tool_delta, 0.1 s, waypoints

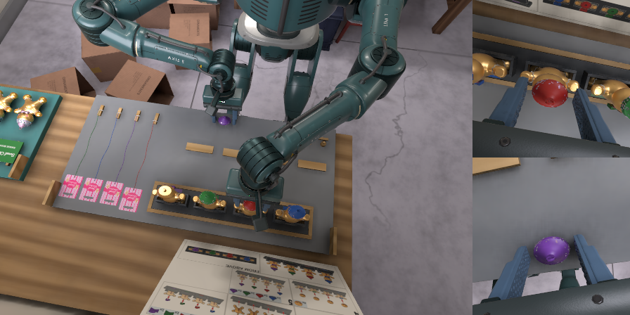R -34 714 399, -1 99 -17, -99 1 11, 53. L 40 602 111, -1 99 -17, -98 2 19, 54. Base. Camera 746, 0 94 35, 100 -1 0

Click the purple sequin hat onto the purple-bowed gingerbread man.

R500500502500500500460 L500500501500500500500 B500500500
